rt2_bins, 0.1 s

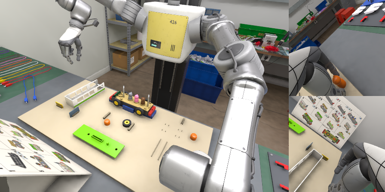R 470 -324 185, 0 0 -100, 100 0 0, 14, tips 15 30 134, 16 72 135, 7 47 80, -11 43 71. L 667 357 35, -5 2 -100, 95 -31 -5, 16, tips 15 -28 134, 17 -73 135, 7 -47 80, -11 -44 71. Base. Camera 943 293 505, -73 -35 -59, -47 88 6

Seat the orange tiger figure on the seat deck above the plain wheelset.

0 128 128 128 128 128 128 221 128 128 128 128 128 128 128 128 128 128 128 128 128 128 128 128 128 128 226 128 126 128 128 130 128 128 128 128 128 128 128 128 128 128
